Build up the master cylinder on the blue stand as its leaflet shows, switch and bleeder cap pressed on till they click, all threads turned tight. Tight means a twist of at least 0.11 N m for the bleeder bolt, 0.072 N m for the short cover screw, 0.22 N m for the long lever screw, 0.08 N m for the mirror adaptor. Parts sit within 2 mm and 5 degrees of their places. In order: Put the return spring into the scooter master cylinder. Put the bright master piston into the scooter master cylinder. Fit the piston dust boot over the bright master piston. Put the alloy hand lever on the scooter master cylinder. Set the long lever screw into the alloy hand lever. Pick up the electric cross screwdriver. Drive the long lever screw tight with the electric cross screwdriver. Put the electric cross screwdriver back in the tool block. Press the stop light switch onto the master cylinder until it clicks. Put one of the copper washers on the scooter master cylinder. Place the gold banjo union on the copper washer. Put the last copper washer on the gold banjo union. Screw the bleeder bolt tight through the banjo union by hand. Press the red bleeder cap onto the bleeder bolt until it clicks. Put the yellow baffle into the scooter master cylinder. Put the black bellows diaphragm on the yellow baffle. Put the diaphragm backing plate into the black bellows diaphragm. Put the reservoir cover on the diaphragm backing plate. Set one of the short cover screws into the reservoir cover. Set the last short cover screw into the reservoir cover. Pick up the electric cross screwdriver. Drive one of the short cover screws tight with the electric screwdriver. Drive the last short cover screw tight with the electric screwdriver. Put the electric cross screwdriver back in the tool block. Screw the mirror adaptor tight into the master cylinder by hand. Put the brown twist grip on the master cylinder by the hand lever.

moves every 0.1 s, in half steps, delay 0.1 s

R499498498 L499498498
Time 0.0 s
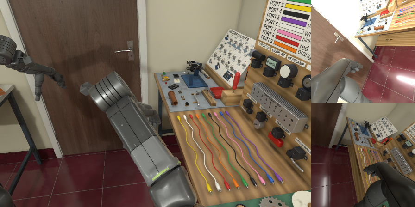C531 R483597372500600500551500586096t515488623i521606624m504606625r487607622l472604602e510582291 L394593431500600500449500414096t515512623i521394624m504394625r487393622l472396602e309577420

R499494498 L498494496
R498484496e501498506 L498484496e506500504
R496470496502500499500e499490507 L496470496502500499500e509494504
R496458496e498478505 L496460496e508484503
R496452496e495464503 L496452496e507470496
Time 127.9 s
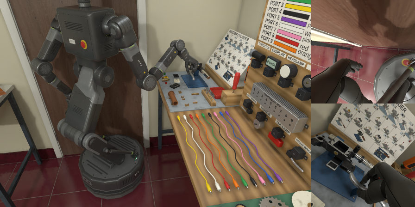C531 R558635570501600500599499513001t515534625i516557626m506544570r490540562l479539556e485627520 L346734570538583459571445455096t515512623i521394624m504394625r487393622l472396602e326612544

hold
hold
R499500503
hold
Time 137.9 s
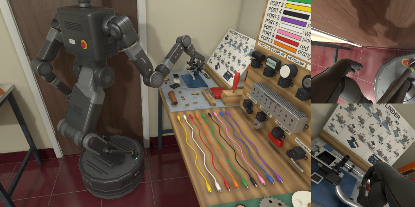C531 R567628573504600500599496514000t518534606i519555608m506545563r490542556l478542551e495622522 L346734570538583459571445455096t515512623i521394624m504394625r487393622l472396602e326612544

R482504567
R487506547
R493506530
hold
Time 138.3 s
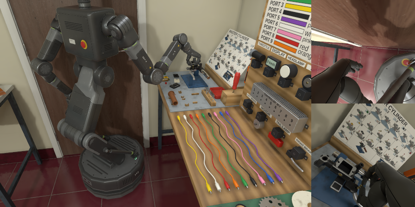C531 R564629583504600500599496514000t518534606i519555608m506545563r490542556l478542551e494622528 L346734570538583459571445455096t515512623i521394624m504394625r487393622l472396602e326612544

hold
hold
hold
hold
R502502499504500504500
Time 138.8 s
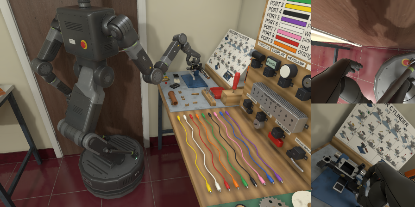C531 R564629583504600500599496515000t518534606i519555608m506545563r490542556l478542551e494622529 L346734570538583459571445455096t515512623i521394624m504394625r487393622l472396602e326612544

R504504498506500508500
R504508498
R503510501502500504500
R501512502
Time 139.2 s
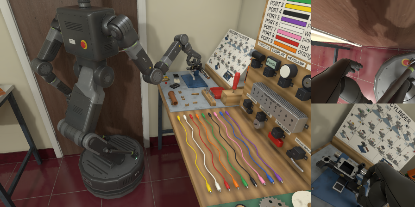C531 R564630583500600503599499515000t518534606i519555608m506545563r490542556l478542551e494622528 L346734570538583459571445455096t515512623i521394624m504394625r487393622l472396602e326612544

R501510502
hold
hold
hold
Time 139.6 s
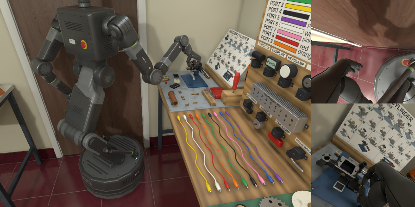C531 R564632583500600503599500515000t518534606i519555608m506545563r490542556l478542551e493622528 L346734570538583459571445455096t515512623i521394624m504394625r487393622l472396602e326612544

R499504503
R499506503
R499508503
R501508502
R501508502
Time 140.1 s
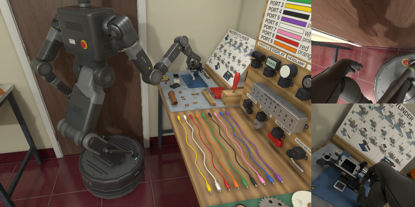C531 R564633583500600503599500514000t518534606i519555608m506545563r490542556l478542551e493622528 L346734570538583459571445455096t515512623i521394624m504394625r487393622l472396602e326612544

R501506502
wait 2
Rt500502499i500497499
Rt500500501i500499500
Rt500499500i500501500
Rt500498500i500502500
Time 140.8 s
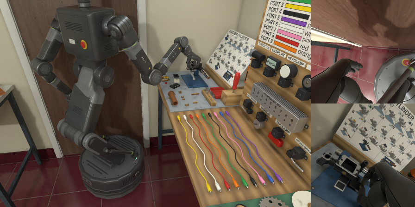C531 R564634583500600503599500515001t518534607i519554608m506545563r490542556l478542551e493622528 L346734570538583459571445455096t515512623i521394624m504394625r487393622l472396602e326612544

Rt500497500i500503500
Rt500496500i500504500
Ri499506500m500499504r500499504l501498502
Rt499500500i499505500m500498507l500499503
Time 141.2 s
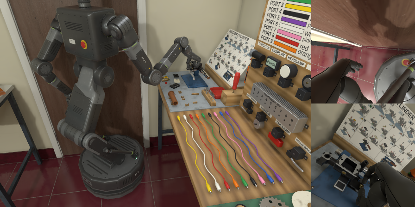C531 R564634583500600503599500514007t518530606i519559608m506544564r490542557l478541552e493623528 L346734570538583459571445455096t515512623i521394624m504394625r487393622l472396602e326612544

Rt500501500m500498507r501497504l501498505
Rm500500506r500499505l500499504
R501496502t500501500m500501505
R501488502r500501503l500500502
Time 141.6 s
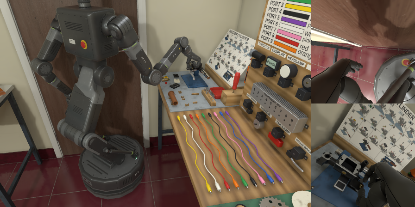C531 R564634583500600503599500515007t518531606i518562608m506543572r490540563l478540557e493623528 L346734570538583459571445455096t515512623i521394624m504394625r487393622l472396602e326612544

R501478502r500500502
R501468502r500500502l501500502
R501464502
R501466502
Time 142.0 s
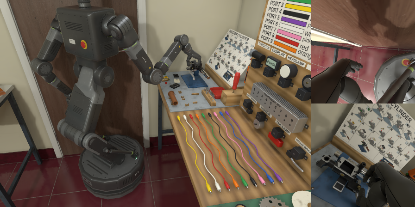C531 R564629583500600503599500514007t517531607i518563608m506544574r490540566l479539559e494621529 L346734570538583459571445455096t515512623i521394624m504394625r487393622l472396602e326612544

R499476503
R499488503
R501496502
hold
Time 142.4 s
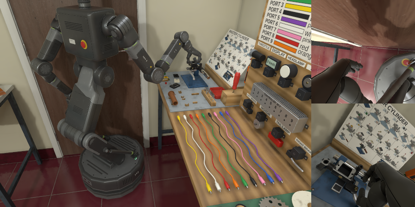C531 R564626583500600503599500515007t517531607i518563608m506544574r490540566l479540559e496620530 L346734570538583459571445455096t515512623i521394624m504394625r487393622l472396602e326612544

hold
R501490502
R499482503
R499482503
hold
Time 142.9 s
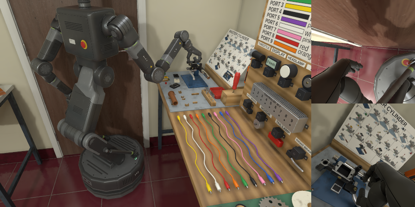C531 R564623583500600503599500515007t517531607i518563608m506544574r490540566l479540559e497620531 L346734570538583459571445455096t515512623i521394624m504394625r487393622l472396602e326612544

R501498502
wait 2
Rt500499501i499501502m500500501
Rt501493509i499510511m499501511r500499505l500499501
Rt501480517i497525517m498509532r499502527l501497515
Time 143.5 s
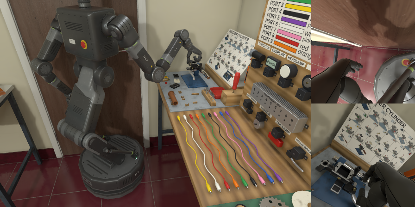C531 R564623583500600503599500515008t518531607i518564610m506543575r490540566l479539559e497620531 L346734570538583459571445455096t515512623i521394624m504394625r487393622l472396602e326612544

Rt501466516i500535513m498538547r496529551l499509538
Rt499468508i501530504m498559537r497556548l495541546
Rt497477500i505513500m500551517r499556526l492567525
Rt497489497i505506498r501535505l492554504
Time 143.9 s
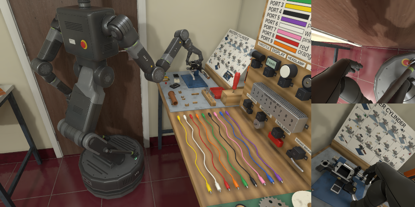C531 R564623583500600503599500515086t518495625i517603625m503589626r487579622l476563607e497620531 L346734570538583459571445455096t515512623i521394624m504394625r487393622l472396602e326612544

Ri503503499m500509499r501518498l498525494
Rr500510498l500507496
hold
R504498500t499509502i500492502m500497500r500498500l501498501
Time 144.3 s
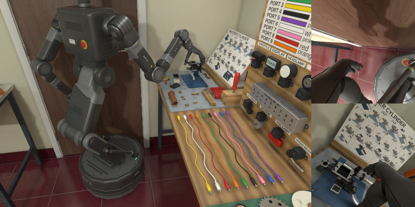C531 R564623583500600503599500515096t515488623i521606624m504606625r488606622l472602603e497620531 L346734570538583459571445455096t515512623i521394624m504394625r487393622l472396602e326612544

R525490483496500500500t500514502i500487502m500491500r500490500l500494503
R549480460490500498500t500517501i500485501m500488500r500488500l500490504
R574470438484500499500t500512500i500489500m500488500r500488500l500489504e555466472
R587464428481502498500t500504500i500492500m500488500r500489500l500495502e564456468
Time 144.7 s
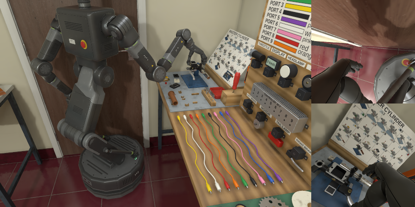C531 R570621578501600499599500514075t515503625i521591626m504595625r488595621l473591608e503616528 L346734570538583459571445455096t515512623i521394624m504394625r487393622l472396602e326612544

R595462421479502497500t500503500i500496500m500495500r500495500l499499500
R593462422478502496500m500495500r500496500
R594462424478502496500t500506500i500501500m500501500
R592460425476502496500t500501500i500500499m500498500
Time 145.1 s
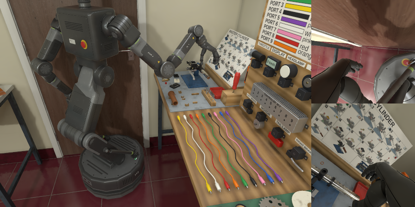C531 R588614562502599484599500513064t515507624i521585626m504587625r488587622l472587609e515606523 L346734570538583459571445455096t515512623i521394624m504394625r487393622l472396602e326612544

R591460423476502496500t500503500i500498500
R589462424476502496500t500499500i500499500
R591462423478502496500
R593462422478502496500
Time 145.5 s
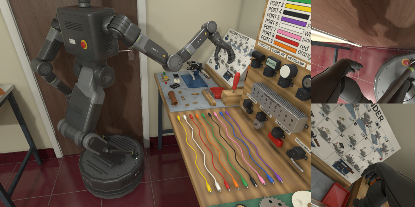C531 R607606546503595469599501512061t515510625i521585626m504586625r488586622l472588609e525594520 L346734570538583459571445455096t515512623i521394624m504394625r487393622l472396602e326612544

R590464426478500496500
R586464430480500496500
R573468441482500496500
R561474452487500496500
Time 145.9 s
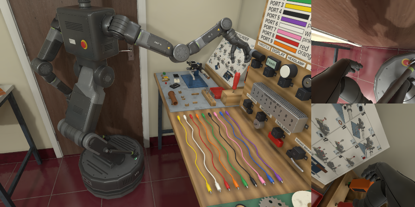C531 R624599530504590456599501511061t515509625i521585626m504585625r488586622l472588609e532579520 L346734570538583459571445455096t515512623i521394624m504394625r487393622l472396602e326612544

R546480466489500496500
R531486478494500496500
R516490492
R504496500
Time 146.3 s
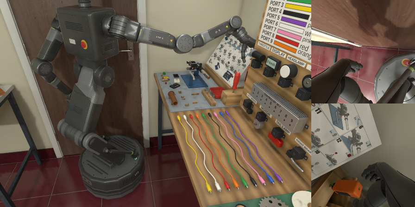C531 R633596523505587451599500510061t515509625i521585626m504585625r488586622l472588609e534572522 L346734570538583459571445455096t515512623i521394624m504394625r487393622l472396602e326612544

hold
hold
hold
R500498504498500501500
R499502503
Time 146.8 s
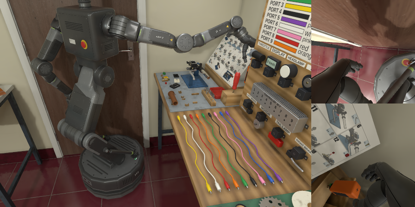C531 R633596523506587451599499511061t515509625i521585626m504585625r488586622l472588609e534572522 L346734570538583459571445455096t515512623i521394624m504394625r487393622l472396602e326612544

R501520497500498500500
R502540490500496500500
R502554486
R502556486500496500500
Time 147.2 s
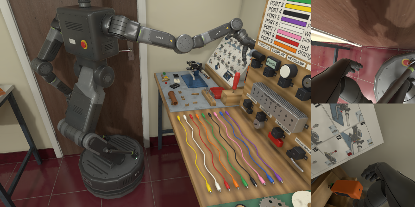C531 R633600522506587450599500512061t515509625i521585626m504585625r488586622l472588609e534574520 L346734570538583459571445455096t515512623i521394624m504394625r487393622l472396602e326612544

R501550488
R501540493
R498532496
R499524498
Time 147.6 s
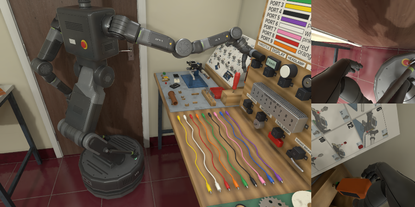C531 R634611519507587451599500514061t515509625i521585626m504585625r488586622l472588609e532578518 L346734570538583459571445455096t515512623i521394624m504394625r487393622l472396602e326612544

R500514500
hold
hold
hold
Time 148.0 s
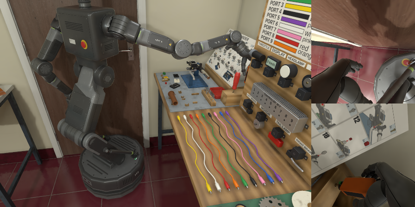C531 R634613518507587451599500514061t515509625i521585626m504585625r488586622l472588609e532579518 L346734570538583459571445455096t515512623i521394624m504394625r487393622l472396602e326612544

hold
hold
R497496504
hold
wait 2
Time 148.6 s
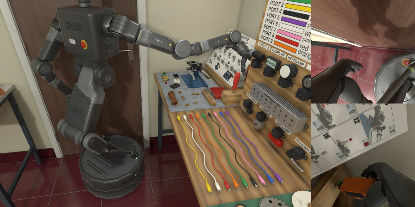C531 R633613518507587451599500514061t515509625i521585626m504585625r488586622l472587609e532579517 L346734570538583459571445455096t515512623i521394624m504394625r487393622l472396602e326612544

Rt500502500i500498500m500497500r500497500l500497500
Rt500508500i500492500m500492500r500492500l500492500
Rt500511500i500488500m500488500r500488500l500489500
Rt500511500i500488500m500488500r500488500l500489500
Rt500510500i500487500m500488500r500488500l500489500
Rt500499500i500497500m500498500r500495500l500495500
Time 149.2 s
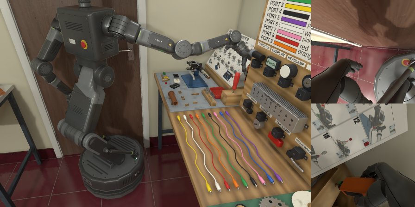C531 R634613518507587451599500514039t515519625i521573626m504573626r488573622l472574609e532579517 L346734570538583459571445455096t515512623i521394624m504394625r487393622l472396602e326612544

Rt501513497i500494498m500498499r500499500l501497500
Rt502529491i500488496m500496497r500497499
Rt503539486i499482494m501492497r500495499
Rt502536487i499480494m501491497
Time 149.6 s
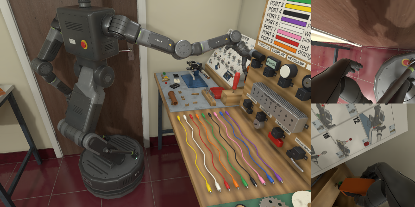C531 R633613518507587451599500514037t516521624i521572625m504572625r488572622l473570609e532579517 L346734570538583459571445455096t515512623i521394624m504394625r487393622l472396602e326612544

Rt502536487i499477493m501488496r500494498l500497500
hold
hold
R500470504t501536487
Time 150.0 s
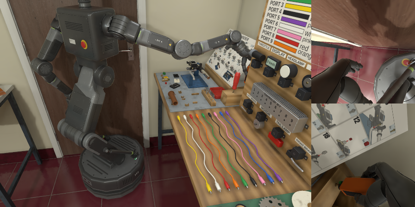C531 R633613518507587451599500514036t517521624i520572625m504572625r487571622l473567610e532579518 L346734570538583459571445455096t515512623i521394624m504394625r487393622l472396602e326612544

R500440504
R501414502499500498500
R497410504
R493420508499498498500
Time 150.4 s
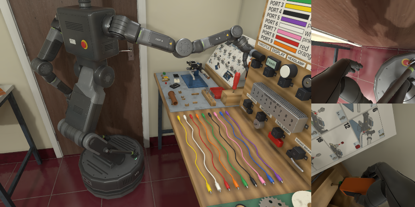C531 R634605519507587451599500514036t517521624i520572625m504572625r487571622l473567610e533576518 L346734570538583459571446455096t515512623i521394624m504394625r487393622l472396602e326612544

R486438516499496498500
R468462534500492500500
R449478550501488502500
R434484564503482501500
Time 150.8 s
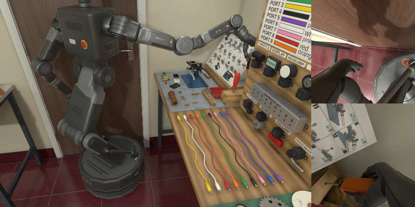C531 R629592522509587451598500517036t517521624i520572625m504572625r487571621l473567609e532578516 L346734570538583459571446455096t515512623i521394624m504394625r487393622l472396602e326612544

R428484567503482501500t500536487m500489497r501495499
R426482571504480503500
R426484571502480504500
R427484572501478502500
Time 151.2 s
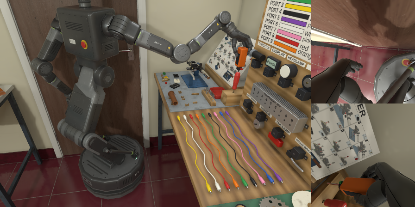C531 R616589535515588454595500530036t517521624i520572625m504572625r488571621l473567609e529586515 L346734570538583459571445455096t515512623i521394624m504394625r487393622l472396602e326612544

R428484570501480502500t499536487
R427484572501478502500
R428484570501478502500
R428486570501478502500
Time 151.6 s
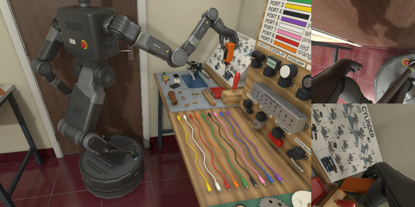C531 R602587548521588457590500544036t516521624i520572625m504572625r488571622l473567609e526592517 L346734570538583459571445455096t515512623i521394624m504394625r487393622l472396602e326612544

R426486571501478502500
R427486572498478501500
R427486572498478501500
R427488572498480501500
